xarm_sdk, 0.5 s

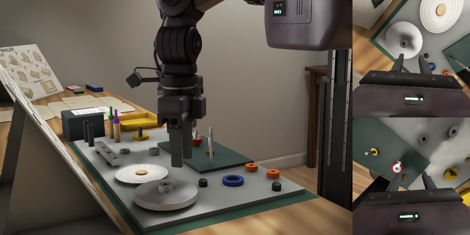R 418 -76 82, 0 0 -100, 67 -74 0, 57. L 553 218 94, 0 0 -100, -70 -71 0, 41. Base. Camera 862 902 342, -39 -89 -23, -91 41 -3
right.set_servo_cartesian([417.8, -76.3, 81.7, -180.0, 0.1, 42.1])
right.set_gripper_position(441)
left.set_servo_cartesian([552.6, 218.5, 93.6, 180.0, 0.0, -44.6])
left.set_gripper_position(313)
base.move(0.0, 0.0, 0.0)

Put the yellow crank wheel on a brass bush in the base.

right.set_servo_cartesian([474.4, -184.5, 75.6, -180.0, -0.1, 32.5])
right.set_gripper_position(486)
left.set_servo_cartesian([553.0, 217.8, 93.5, 180.0, 0.1, -44.6])
base.move(-0.2, -0.1, 0.0)
